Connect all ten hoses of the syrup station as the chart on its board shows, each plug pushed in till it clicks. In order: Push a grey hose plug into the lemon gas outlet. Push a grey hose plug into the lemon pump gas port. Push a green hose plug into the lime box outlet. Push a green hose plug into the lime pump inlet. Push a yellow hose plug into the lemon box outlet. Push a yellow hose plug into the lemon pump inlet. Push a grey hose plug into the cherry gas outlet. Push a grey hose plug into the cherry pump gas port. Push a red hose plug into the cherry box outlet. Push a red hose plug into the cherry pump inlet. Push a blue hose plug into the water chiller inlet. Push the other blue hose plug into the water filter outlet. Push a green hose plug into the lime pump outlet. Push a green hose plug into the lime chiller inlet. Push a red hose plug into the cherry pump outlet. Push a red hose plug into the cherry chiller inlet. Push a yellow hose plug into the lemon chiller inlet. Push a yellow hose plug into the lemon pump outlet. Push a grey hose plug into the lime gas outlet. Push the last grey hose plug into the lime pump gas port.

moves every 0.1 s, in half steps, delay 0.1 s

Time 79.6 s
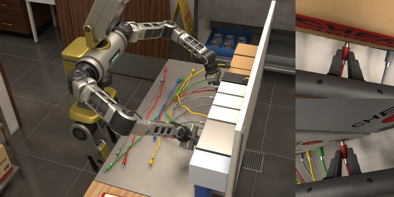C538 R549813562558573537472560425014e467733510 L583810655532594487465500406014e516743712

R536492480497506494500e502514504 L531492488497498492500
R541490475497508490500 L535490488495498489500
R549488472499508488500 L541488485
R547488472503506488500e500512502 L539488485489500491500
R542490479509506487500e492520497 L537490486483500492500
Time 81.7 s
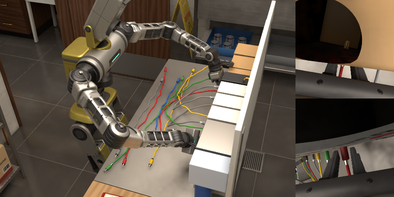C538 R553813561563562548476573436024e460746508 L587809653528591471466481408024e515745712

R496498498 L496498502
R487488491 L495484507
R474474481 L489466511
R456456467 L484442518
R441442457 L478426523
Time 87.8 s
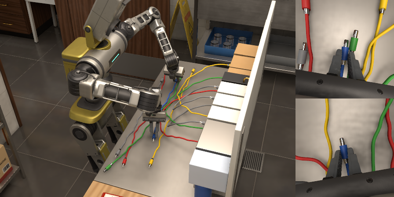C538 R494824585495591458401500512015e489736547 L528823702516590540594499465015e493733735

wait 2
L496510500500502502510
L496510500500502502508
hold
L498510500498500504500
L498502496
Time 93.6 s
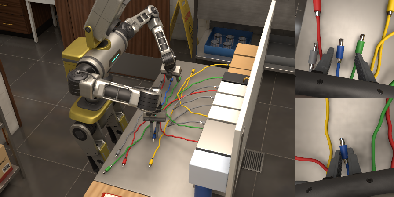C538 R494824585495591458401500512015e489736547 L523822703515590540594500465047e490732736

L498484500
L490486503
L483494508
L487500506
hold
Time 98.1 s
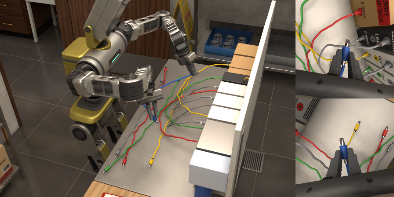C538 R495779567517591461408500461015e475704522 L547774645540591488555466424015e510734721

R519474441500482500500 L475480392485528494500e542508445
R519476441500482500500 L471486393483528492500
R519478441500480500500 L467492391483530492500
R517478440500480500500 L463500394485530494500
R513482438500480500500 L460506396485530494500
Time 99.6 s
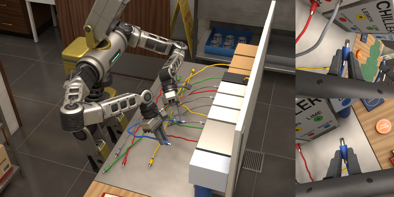C538 R506769518536590477446500416015e426710493 L522779558521567429481431430015e527753666

R530516444500482500500 L510558412496506498500
R530524448500482500500 L515564418
R531530452500484500500 L521566421
R530536460500488500500 L521564425500500500500
R529540470498492498500e522502501 L518560433e466502430
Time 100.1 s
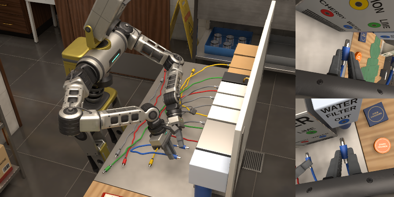C538 R514774504539590483460500408015e424714492 L524793536518564425475429434015e520759646

R522538481 L514546450
R517530488500498500500 L512530468
R507516495 L508516485
R502504500
hold
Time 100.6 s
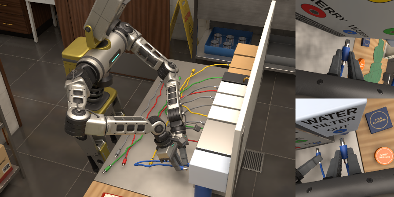C538 R520784498540590485465500406015e429715492 L528806521518564425475429434015e513759633

hold
hold
R510500497 L509500495
R519500492 L519500490500500502500
R521500491 L523498489
R517500494 L523498491
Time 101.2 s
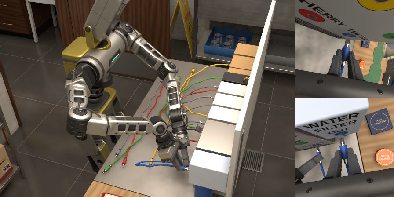C538 R522784497540590485466500406015e431715493 L530806520518564425476429434015e512758632

R517498494500500498500 L521498493500498498500
R519498492 L526500495
R523496489499502494500 L534500496500494496500
R529494487497502490500 L538500496499492494500
R530490484495502491500 L546500497497492492500
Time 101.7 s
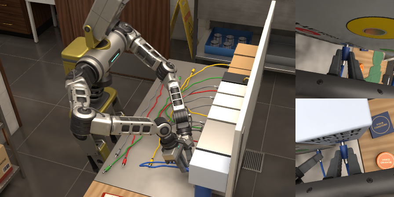C538 R526784496541590485465500406015e435715494 L534806518518564426476429433015e511757628

R534488482495500489500 L552500498497492492500
R534488482489500491500 L548500498501492492500
R532490480483502494500 L546502499507490491500
R534490482477502495500 L548502498511490489500
R530490482475502497500 L546504497511492487500
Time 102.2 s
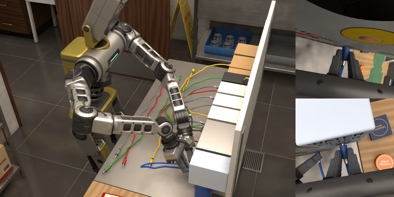C538 R527784495540590481465496406015e437715494 L536806518520566427476431431015e510756626

R526492483479500496500 L548504496509492487500
R526492483483500496500 L548504496507492489500
R526492483487500493500
hold
hold
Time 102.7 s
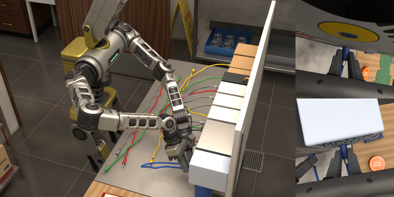C538 R527784495537588469465482408015e442714496 L536806518521571433473438426015e508753623

R521496488497500494500 L536504498499494494500
R513496492498500496500 L524502499500496496500
R509498495500500496500 L514500498500496498500
R506500499500500498500 L506500499500498500500e506492501
R504500500e500490502 L506500499
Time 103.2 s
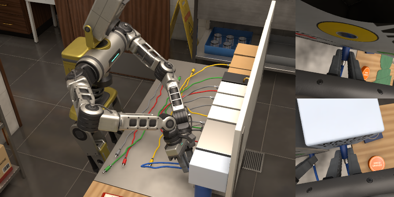C538 R527784495536588469466482408015e441713495 L536806518521571433473438426015e509753624

R506500499500500498510e502492502 L506500499500498500510
R506500499500500498509 L506500499500498500509
hold
R498500498 L498500500500500500500
R496496500 L498496504
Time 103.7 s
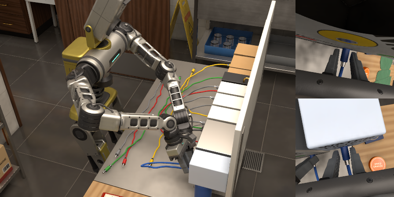C538 R528784495537588469465482408024e441713496 L536806518522571433474438426025e510752624

R493482507 L496484519
R485466514 L492466535
R475450523500506500500 L487448558502496502500
R465442528500514498500 L484440574504490504500
R461452529498522498500 L490446584508480503500
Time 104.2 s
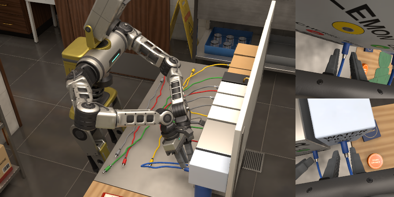C538 R524777498537587468464482409024e437710495 L534799525522572434475439425024e517751633

R463470524498528496500 L494458589513472505500
R468486522498532496500 L498466587515470506500e525482545
R470494520500532496500 L500474585515468508500e523476538
R474498517500530496500 L502480582515466508500
R474500515498530496500 L502480582515466506500
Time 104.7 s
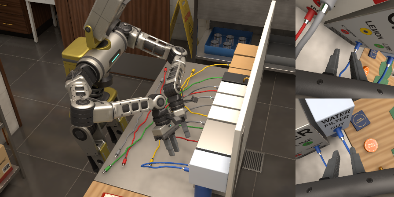C538 R515769505530586458441483421024e435707495 L532787549533579448497446416024e526746648

R474502517498530496500e515488506 L502478582517468506500
R474504519500530496500 L500478583517468508500
R472504517500530496500 L500480583517466508500
R470508518498530496500 L500480585517466508500e509484523
R470508518498530496500 L498480585515466508500e509482527
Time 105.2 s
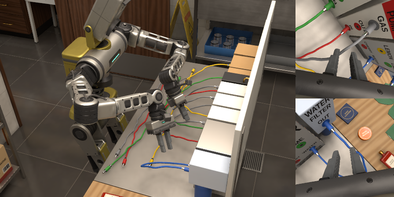C538 R507770509521584450420485441024e439705496 L532781571540587472527459413024e529743656

R470508520500532498500 L498482589515468506500e508486531
R470508520500532496500 L497486595517468506500e508480537
R468510520498530496500 L498490601517466508500e514454551
R466512522498530496500 L498496607515468508500e511446563
R466512522500530496500 L497502611515468506500e506450570
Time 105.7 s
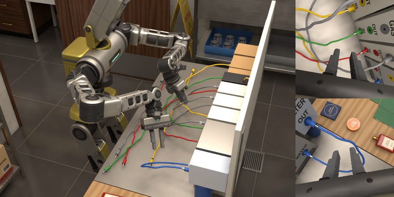C538 R499772514508583444406487467024e443706498 L531777596539592496555473421024e531736667

R467514524500530496500 L497510611515470506500e498470571
R463516524500530496500 L497516609513474507500e493474579
R463518524498530496500 L498524607511478507500e488480584
R461522527498530496500 L498528605509480505500
R459522529500530496500 L500530603509482505500
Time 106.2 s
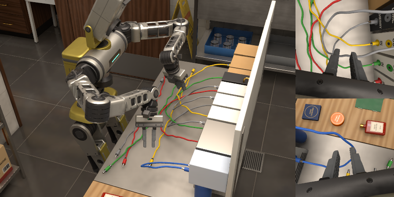C538 R489776521495582443401491495024e448708499 L530780626532593516575485436024e530727687

R455526529500532496500 L502536602509484505500
R453532530500532496500e519514504 L510538600508486503500
R453536532498530496500 L516538599508486503500
R450542536498530496500 L514538599506486503500
R448550536500530496500 L510540600506486503500
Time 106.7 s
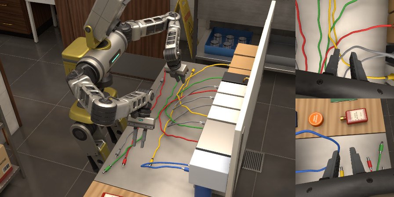C538 R476784529482581445403495524024e453712501 L531790654526593527584492447024e519730711

R446554537500528496500 L501538598506486503500
R442556539500526496500 L495536599506486503500
R440554541500526496500 L489534600506486501500
R440552539500524496500 L485534596506486501500
R447544532500520498500 L485528580506488501500
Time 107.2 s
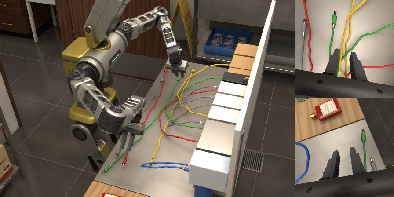C538 R461799539471582450413498549024e459724503 L531800682519592535591497459024e502730729

R457534527500516498500e513528511 L489522564504492502500
R470524520500510498500e509522507 L493514543502494502500
R481514512500506498500e502516502 L495508527
R491506505e500506500 L497504512
L500502504502500500500
